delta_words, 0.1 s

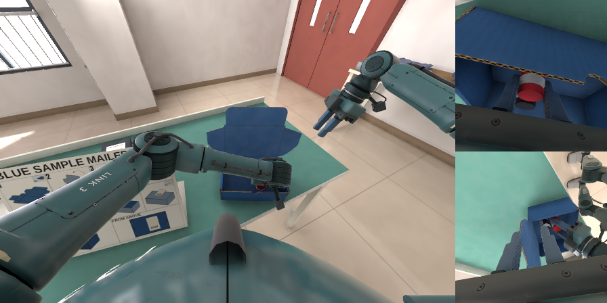R 315 330 423, -33 94 -2, -3 -3 -100, 30. L 134 516 346, 0 87 50, -100 0 0, 35. Base. Head 0 46. Camera 566, 0 72 70, 100 0 0

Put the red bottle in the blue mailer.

R right 0 L down 2 tipaway 0 open 23 B500500500
